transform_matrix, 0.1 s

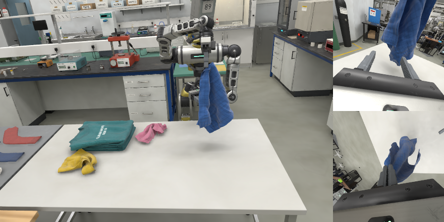R 552 28 1261, 45 -3 -89, -89 6 -45, 2. L 382 30 1006, 87 48 -9, 49 -87 0, 70. Base. Camera 1708 -7 1571, -90 -14 -42, -11 99 -8
right matrix: -0.066 -0.889 0.454 0.552 -0.998 0.060 -0.028 0.028 -0.003 -0.455 -0.891 1.261; gripper: 0.002
left matrix: 0.076 0.486 0.871 0.382 0.045 -0.874 0.484 0.030 0.996 0.003 -0.088 1.006; gripper: 0.070
base: 0.000 0.000 0.000

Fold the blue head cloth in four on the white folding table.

right matrix: -0.067 -0.889 0.454 0.552 -0.998 0.061 -0.027 0.028 -0.003 -0.455 -0.891 1.261; gripper: 0.003
left matrix: 0.076 0.486 0.871 0.391 0.045 -0.874 0.484 0.035 0.996 0.002 -0.088 1.007
